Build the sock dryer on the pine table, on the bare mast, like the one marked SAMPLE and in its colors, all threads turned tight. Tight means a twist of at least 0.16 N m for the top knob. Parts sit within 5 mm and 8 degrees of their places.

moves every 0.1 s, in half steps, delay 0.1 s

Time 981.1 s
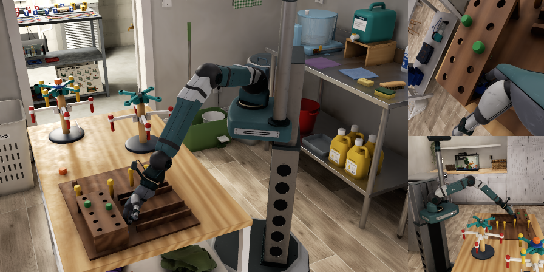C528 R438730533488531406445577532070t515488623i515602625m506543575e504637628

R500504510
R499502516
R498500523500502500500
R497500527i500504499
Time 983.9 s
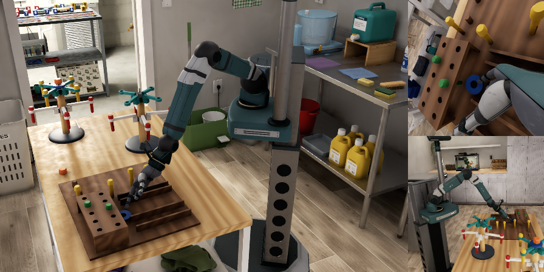C528 R439727564479530407448577537072t515488623i516606623m506543575e503619639

hold
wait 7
R510488521
R519478537505498503500t500510501i500490502
R514476534515482516500t500516501i500488502
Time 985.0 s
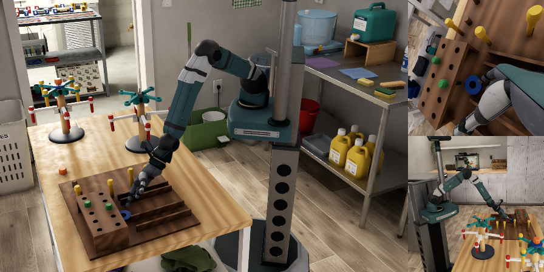C528 R441725567479531407447576538068t515490624i516603624m506543575e504616642

R503486518529462529500
R494496499537450538500t500506500i500494500
R490500490539446540500t499502500i499495500
R490500488541444539500t500503500i500498500m500500499
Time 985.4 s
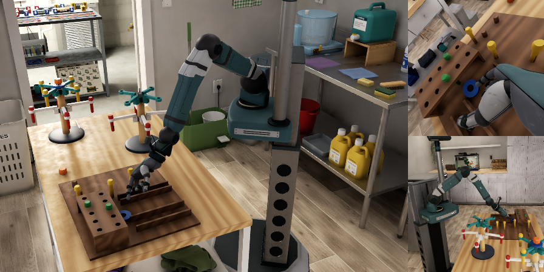C528 R441724569498550414420551531049t515503624i515591625m506543575e504614644

R490500488541444539500t500501500i500498500m499500500
R489500486539444540500
R491500485539444540500
R493500485539442540500m501500500
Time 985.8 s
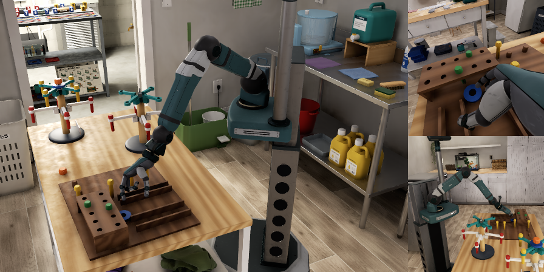C528 R439725567512575435402519505047t515504624i515590625m505543574e503616643

R493500485539442540500m501500500
R495502485539442540500
R497502484537442540500
R497502484537442540500
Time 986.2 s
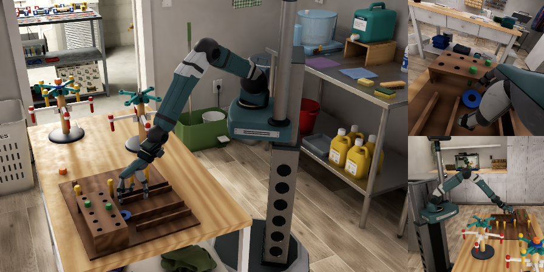C528 R438726565509593464406495465047t515504624i515590625m506543574e503618642

R497502484537442538500
R497504484537442538500
R500504486537442538500
R500506486535442539500
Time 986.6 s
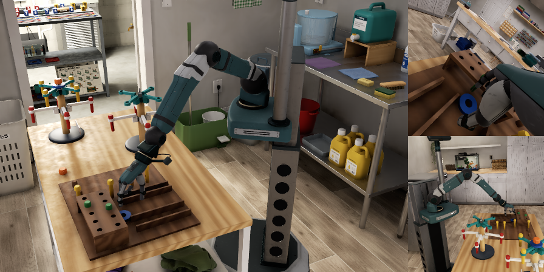C528 R436727563491599491432487428047t515504624i515590625m506543574e503620639

R500508488533444539500
R498512488533446537500
R496512490531450535500
R495518493525460528500
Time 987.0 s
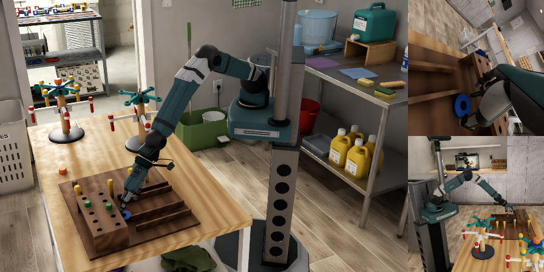C528 R435729561466594506468494405047t515504624i515590625m506543574e503623637

R493522497518470521500
R494514499510484512500
hold
R500500500
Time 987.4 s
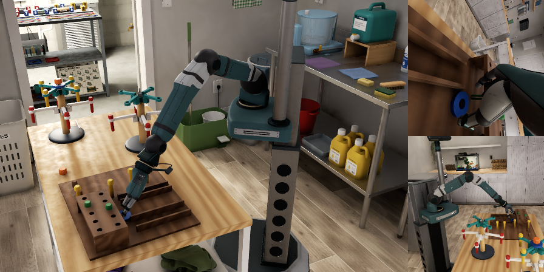C528 R433732560455589508482500402047t515504624i515590625m506543574e503626635

hold
hold
hold
R494512501
R488526502500502500500
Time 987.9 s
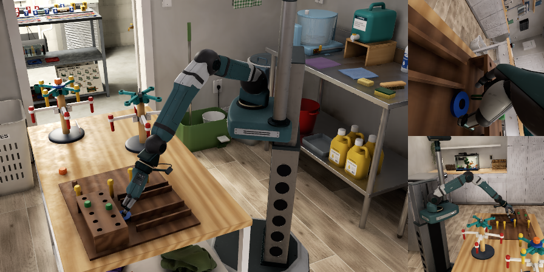C528 R433732560456589508482500402047t515504624i515590625m506543574e502627635

R484532503
R484530503500502500500
R487526504
R490522504500502500500
